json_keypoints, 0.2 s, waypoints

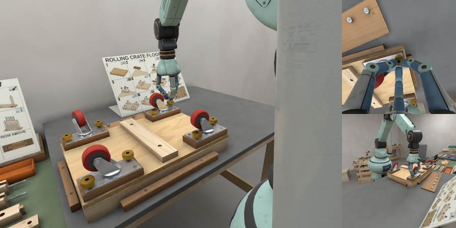R 536 -142 119, -1 0 -100, -72 -69 1, 10, tips 0 -13 146, 11 7 147, -11 6 147. Base. Camera -81 286 352, 76 -53 -39, -59 -81 -5
{"arm": {"points": [536.4, -142.1, 239.1, 546.5, -132.0, 119.0, 524.9, -152.9, 119.2], "thumb": [0.0, -12.9, 146.1], "index": [11.2, 7.1, 146.6], "middle": [-11.3, 6.1, 146.7]}, "base": [0.0, 0.0, 0.000]}

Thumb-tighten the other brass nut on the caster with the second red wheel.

{"arm": {"points": [536.0, -141.6, 238.8, 539.8, -127.7, 118.7, 531.2, -156.8, 118.9], "thumb": [0.0, -13.1, 146.2], "index": [11.2, 6.1, 146.6], "middle": [-11.1, 6.3, 146.5]}, "base": [-0.1, -0.1, 0.000]}
